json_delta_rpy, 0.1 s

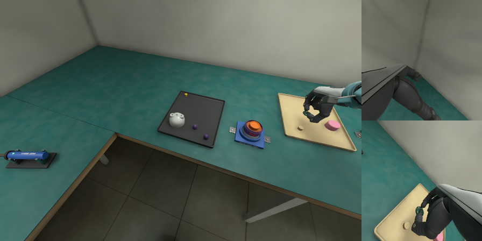R 594 -380 56, 4 -1 -100, 99 -14 4, 10, tips 18 28 107, 18 63 108, 6 44 67. L 530 153 432, 69 -45 -56, -57 -82 -4, 96, tips 15 12 123, 21 -106 124, 4 -106 125. Base. Camera 215 8 406, 66 7 -75, 10 -99 0

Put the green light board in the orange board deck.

{"right": {"position": {"x": -1.1, "y": 6.0, "z": 1.3}, "rotation": {"roll": -0.1, "pitch": 0.0, "yaw": 4.1}, "grip": 0.07}}
